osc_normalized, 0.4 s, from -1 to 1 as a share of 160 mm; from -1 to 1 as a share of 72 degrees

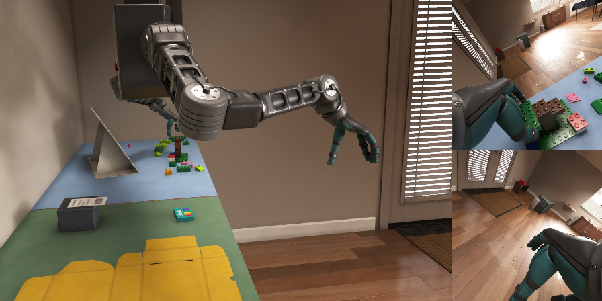R 506 -405 1020, 0 0 -100, 100 0 0, 96, tips 15 -12 123, 21 106 124, 4 106 125, -13 107 122. L 195 738 885, -4 -19 -98, -98 19 0, 37, tips 15 -12 124, 15 -84 125, 6 -45 63, -10 -43 57. Base. Camera -115 -1445 1334, 24 94 -23, 97 -26 -3

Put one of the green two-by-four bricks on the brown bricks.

[0.000, 0.000, 0.000, 0.000, 0.000, 0.000, -1.00, 0.000, 0.000, 0.000, 0.000, 0.000, 0.000, 0.000, 0.000, 0.000, 0.000, 0.000, 0.000, -0.022, -0.026, -0.045, 0.000, 0.000, 0.000, 0.54, -0.002, -0.008, 0.000, 0.003, 0.014, -0.006, 0.000, 0.000, -0.008, 0.000, 0.000, -0.008, 0.000, 0.000, 0.000]
